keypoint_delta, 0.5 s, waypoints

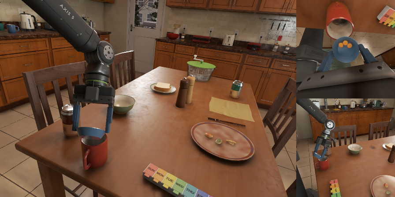R -137 299 420, 1 85 -53, 100 0 2, 82. Camera 451, 4 41 91, 100 -9 0

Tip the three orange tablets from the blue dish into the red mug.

R500529546511440436488441436
